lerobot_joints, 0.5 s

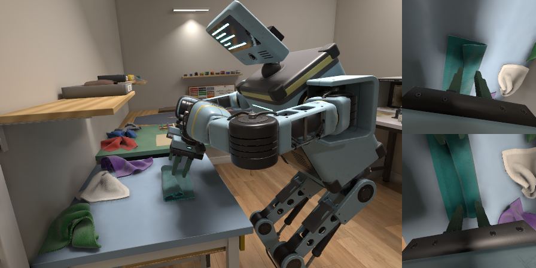R joints 110 35 -78 117 -117 83 -12, 516 -79 834, 35 22 -91, 93 0 36, 27. L joints 120 30 -89 115 67 -83 -5, 514 65 834, 35 -11 -93, 94 1 35, 27. Torso joints 309. Base. Camera 570 818 1162, -18 -95 -25, -98 19 -5
{"right_j1.pos": 109.5, "right_j2.pos": 35.0, "right_j3.pos": -77.5, "right_j4.pos": 117.3, "right_j5.pos": -116.5, "right_j6.pos": 82.7, "right_j7.pos": -12.2, "right_grip.pos": 25, "left_j1.pos": 119.8, "left_j2.pos": 29.7, "left_j3.pos": -88.6, "left_j4.pos": 114.6, "left_j5.pos": 66.8, "left_j6.pos": -83.0, "left_j7.pos": -4.8, "left_grip.pos": 24, "t1.pos": 308.6, "forward.pos": 0.0, "left.pos": 0.0, "turn_left.pos": 0.0}

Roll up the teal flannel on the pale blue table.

{"right_j1.pos": 111.5, "right_j2.pos": 29.4, "right_j3.pos": -74.5, "right_j4.pos": 98.3, "right_j5.pos": -98.8, "right_j6.pos": 87.3, "right_j7.pos": -23.9, "right_grip.pos": 29, "left_j1.pos": 119.7, "left_j2.pos": 25.1, "left_j3.pos": -84.8, "left_j4.pos": 95.6, "left_j5.pos": 84.2, "left_j6.pos": -86.3, "left_j7.pos": -19.8, "left_grip.pos": 29, "t1.pos": 308.6, "forward.pos": -0.1, "left.pos": 0.0, "turn_left.pos": 0.0}
